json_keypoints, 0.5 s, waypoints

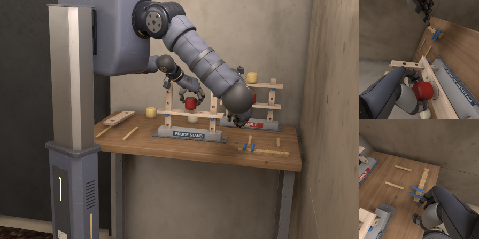R 471 -262 132, 26 59 -76, 40 -79 -47, 10, tips 15 29 124, 15 65 125, 7 43 74, -10 40 66, -22 39 59. L 519 -15 165, 46 28 -84, -51 86 1, 47, tips 15 -14 124, 24 -77 125, 7 -76 125, -10 -42 56, -22 -42 51. Base. Camera -998 -1102 585, 77 58 -26, 61 -79 3
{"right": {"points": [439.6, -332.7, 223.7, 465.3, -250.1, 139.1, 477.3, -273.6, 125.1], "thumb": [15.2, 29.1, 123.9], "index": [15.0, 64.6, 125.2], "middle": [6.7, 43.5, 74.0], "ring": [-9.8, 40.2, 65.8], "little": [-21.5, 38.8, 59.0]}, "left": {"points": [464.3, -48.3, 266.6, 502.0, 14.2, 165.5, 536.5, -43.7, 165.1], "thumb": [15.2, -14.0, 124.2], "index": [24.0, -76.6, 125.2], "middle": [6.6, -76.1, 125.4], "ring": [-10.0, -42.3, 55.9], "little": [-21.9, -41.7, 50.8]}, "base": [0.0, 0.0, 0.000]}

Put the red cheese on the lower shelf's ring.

{"right": {"points": [439.4, -332.6, 223.8, 465.1, -250.1, 139.2, 477.2, -273.6, 125.2], "thumb": [14.5, 29.6, 123.6], "index": [14.8, 63.5, 124.9], "middle": [6.6, 43.6, 73.5], "ring": [-9.9, 40.1, 66.3], "little": [-21.3, 38.8, 59.1]}, "left": {"points": [465.0, -47.9, 259.3, 506.7, 8.0, 158.2, 533.4, -37.0, 157.9], "thumb": [16.0, -22.7, 123.3], "index": [22.9, -72.5, 124.9], "middle": [6.4, -71.1, 124.3], "ring": [-10.5, -41.8, 56.5], "little": [-21.3, -41.4, 51.1]}}
